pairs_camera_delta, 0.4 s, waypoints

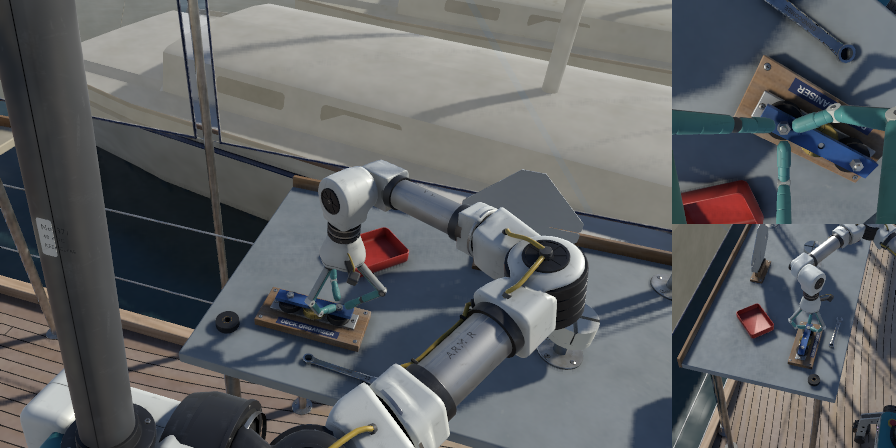R 5 179 1114, -4 79 61, -95 -21 21, 21, tips 0 -17 168, 15 8 168, -15 8 168. Camera 855, 4 -79 -61

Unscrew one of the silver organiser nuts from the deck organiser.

position x=+0 y=+10 z=+8 grip=+1 thumb thumb_x=+0 thumb_y=+0 thumb_z=+0 index index_x=+0 index_y=+0 index_z=+0 middle middle_x=+0 middle_y=+0 middle_z=+0
